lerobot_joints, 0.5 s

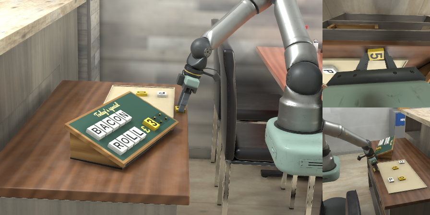R joints 86 46 76 132 -71 39 -149, 437 -145 18, 29 3 -96, -11 99 0, 43. Torso joints 371. Camera 459 1719 590, 2 -95 -30, -100 -4 3
{"j1.pos": 86.1, "j2.pos": 45.9, "j3.pos": 76.4, "j4.pos": 131.9, "j5.pos": -70.5, "j6.pos": 38.9, "j7.pos": -148.6, "grip.pos": 40, "t1.pos": 370.6}

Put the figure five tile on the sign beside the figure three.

{"j1.pos": 84.1, "j2.pos": 38.0, "j3.pos": 81.6, "j4.pos": 131.7, "j5.pos": -62.6, "j6.pos": 40.5, "j7.pos": -136.0, "grip.pos": 31, "t1.pos": 370.6}
